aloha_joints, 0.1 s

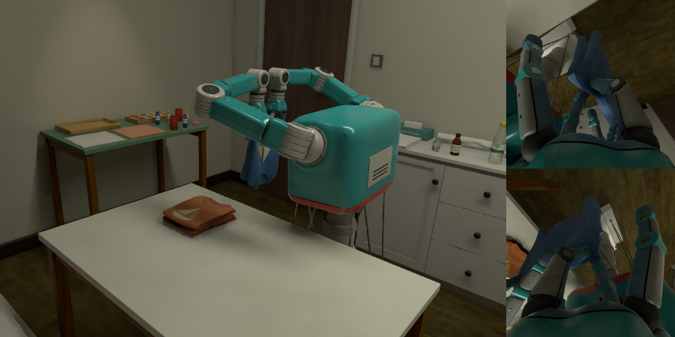R joints 106 44 -69 108 111 -94 -108, 370 -72 258, 1 0 -100, -96 -29 -1, 0, tips 0 -7 123, 76 0 122, 0 6 126, -76 0 122. L joints 103 39 -64 105 -72 99 108, 374 55 259, 0 0 -100, 95 30 0, 2, tips 0 8 122, 79 0 121, 0 -7 124, -85 0 118. Torso joints 374. Base. Camera -589 1276 655, 59 -74 -33, -78 -63 3
[1.796, 0.680, -1.116, 1.824, -1.254, 1.721, 1.879, 0.01, 0.000, 0.008, 0.122, 0.079, 0.000, 0.121, 0.000, -0.007, 0.124, -0.085, 0.000, 0.118, 1.850, 0.760, -1.197, 1.887, 1.930, -1.646, -1.881, 0.00, 0.000, -0.007, 0.123, 0.076, 0.000, 0.122, 0.000, 0.006, 0.126, -0.076, 0.000, 0.122, 0.374, 0.000, 0.000, 0.000]

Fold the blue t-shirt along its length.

[1.796, 0.681, -1.115, 1.827, -1.253, 1.720, 1.879, 0.00, 0.000, -0.007, 0.113, 0.079, 0.000, 0.121, 0.000, 0.018, 0.106, -0.084, 0.000, 0.118, 1.850, 0.758, -1.196, 1.888, 1.930, -1.647, -1.883, 0.00, 0.000, 0.010, 0.113, 0.075, 0.000, 0.122, 0.000, -0.023, 0.107, -0.076, 0.000, 0.122, 0.374, 0.005, 0.002, -0.043]
